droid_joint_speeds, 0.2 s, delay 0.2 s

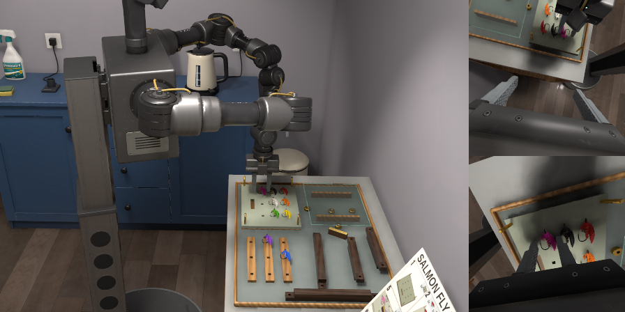R joints 85 3 -112 99 -70 -8 112, 435 -38 866, 0 -1 -100, 96 -28 1, 36. L joints 93 33 -106 95 -56 19 50, 527 148 972, -12 -43 -90, -96 27 0, 110. Torso joints 795. Base. Camera -81 -1517 1850, 24 84 -48, 96 -26 1

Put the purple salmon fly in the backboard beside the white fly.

[0.08, 0.18, 0.03, 0.29, -0.04, -0.01, 0.09, 0.67, -0.01, -0.01, 0.00, -0.01, 0.00, 0.00, 0.00, 0.00, 0.004, 0.000, 0.000, 0.00]
